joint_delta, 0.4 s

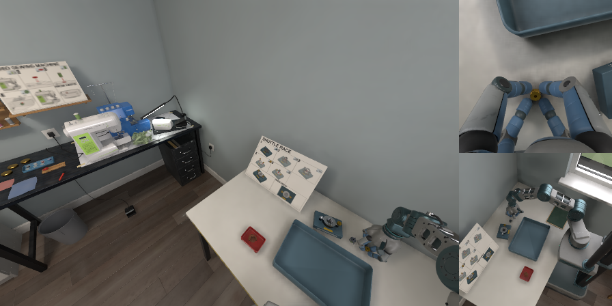R joints 55 -62 63 64 0 53 -29, 651 -70 770, 0 0 -100, 81 59 0, 24, tips 0 -21 157, 22 0 158, 0 22 157, -22 0 157. Torso joints 580. Base. Camera 4 221 1564, 58 53 -62, 67 -74 0

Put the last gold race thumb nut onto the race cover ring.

R500500500500500500500476t500506500i495500500m500491500r505500500
